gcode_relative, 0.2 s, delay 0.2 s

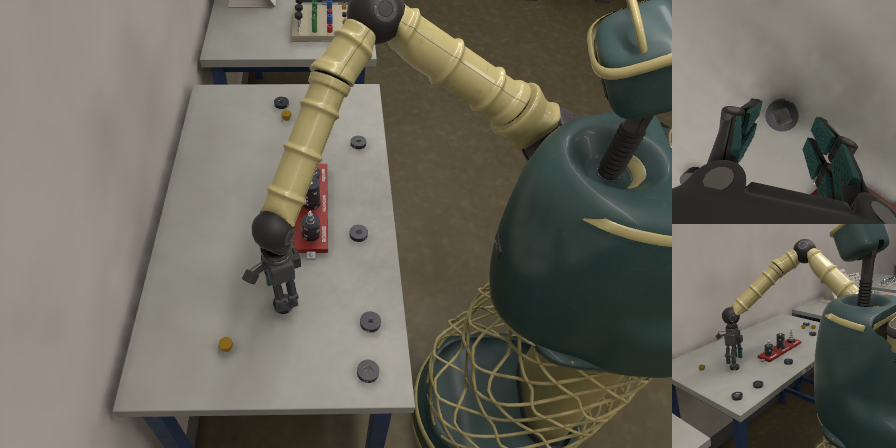R 687 85 59, -1 0 -100, 45 -90 0, 66. Base. Camera 508 769 1153, 5 -64 -77, -100 -8 1

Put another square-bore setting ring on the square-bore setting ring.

G91 G1 X-0.2 Y0.0 Z-0.6
